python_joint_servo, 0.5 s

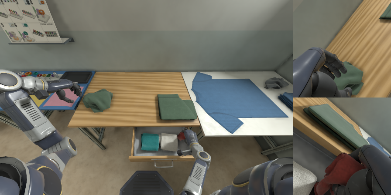R joints 62 -24 -18 89 61 -38 -90, 401 -268 108, 37 0 -93, 93 0 37, 19, tips 16 28 124, 21 62 126, 4 63 125, -13 58 121, -27 59 109. L joints 44 45 -5 101 47 -115 -32, 460 366 464, 8 -4 -100, -90 42 -9, 30, tips 14 -25 124, 21 -69 125, 4 -69 125, -13 -70 122, -28 -72 109. Torso joints 667. Base. Head 0 49. Camera 111 2 866, 66 0 -75, 0 -100 0
right.servo_j([1.091, -0.413, -0.318, 1.548, 1.072, -0.668, -1.565])
right.gripper.move(0.019)
right.move_thumb(0.016, 0.028, 0.124)
right.move_index(0.021, 0.062, 0.126)
right.move_middle(0.004, 0.063, 0.125)
right.move_ring(-0.013, 0.058, 0.121)
right.move_little(-0.027, 0.059, 0.109)
left.servo_j([0.772, 0.783, -0.088, 1.771, 0.815, -2.012, -0.567])
left.gripper.move(0.030)
left.move_thumb(0.014, -0.025, 0.124)
left.move_index(0.021, -0.069, 0.125)
left.move_middle(0.004, -0.069, 0.125)
left.move_ring(-0.013, -0.070, 0.122)
left.move_little(-0.028, -0.072, 0.109)
torso.move(0.667)
base.move(0.000, 0.000, 0.000)
head.move(0.002, 0.852)

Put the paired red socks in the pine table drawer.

right.servo_j([1.112, -0.419, -0.335, 1.580, 0.755, -0.717, -1.309])
right.gripper.move(0.018)
right.move_thumb(0.015, 0.029, 0.124)
right.move_index(0.021, 0.062, 0.125)
right.move_ring(-0.013, 0.058, 0.122)
left.move_thumb(0.015, -0.024, 0.124)
head.move(0.001, 0.852)
